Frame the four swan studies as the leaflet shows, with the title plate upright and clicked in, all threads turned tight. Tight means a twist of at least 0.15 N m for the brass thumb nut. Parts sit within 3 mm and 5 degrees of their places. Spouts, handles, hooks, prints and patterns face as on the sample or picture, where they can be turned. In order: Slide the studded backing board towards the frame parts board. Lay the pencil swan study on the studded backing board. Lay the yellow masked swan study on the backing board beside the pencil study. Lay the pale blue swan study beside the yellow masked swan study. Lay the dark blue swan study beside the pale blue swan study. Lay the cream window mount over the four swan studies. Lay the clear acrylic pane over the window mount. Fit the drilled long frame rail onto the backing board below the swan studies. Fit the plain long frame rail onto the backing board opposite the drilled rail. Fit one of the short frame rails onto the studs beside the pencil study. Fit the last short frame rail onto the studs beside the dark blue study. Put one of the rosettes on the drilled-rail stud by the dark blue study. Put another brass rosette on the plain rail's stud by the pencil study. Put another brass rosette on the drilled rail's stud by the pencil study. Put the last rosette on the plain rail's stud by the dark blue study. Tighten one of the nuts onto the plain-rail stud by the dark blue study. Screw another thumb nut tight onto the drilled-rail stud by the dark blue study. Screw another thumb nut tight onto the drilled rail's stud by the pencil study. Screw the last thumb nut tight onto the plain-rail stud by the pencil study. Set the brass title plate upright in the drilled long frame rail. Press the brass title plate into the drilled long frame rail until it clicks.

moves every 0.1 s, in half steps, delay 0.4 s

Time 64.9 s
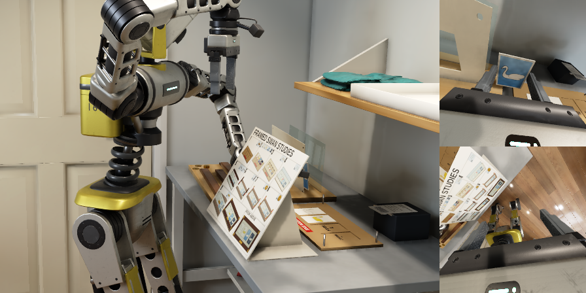C511 R502544629500600500469500405110e452502578 L575626757596526505509487401063e503563805

L511512483493506538500
L507512485495506539500e512484496
L504510486496506537500
L502510485496506537500
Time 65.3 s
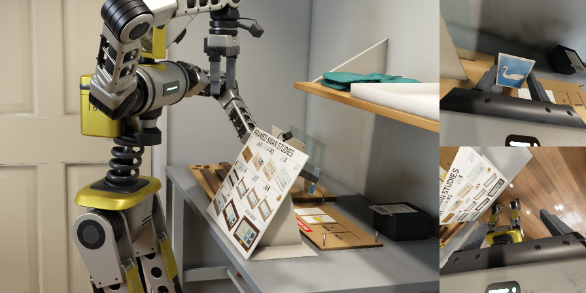C511 R502544629500600500469500405110e452502578 L580629751586551497507484402063e504560805

L500512486497506538500
L500510486497506538500
L497510486496506540500
L496508483495506539500
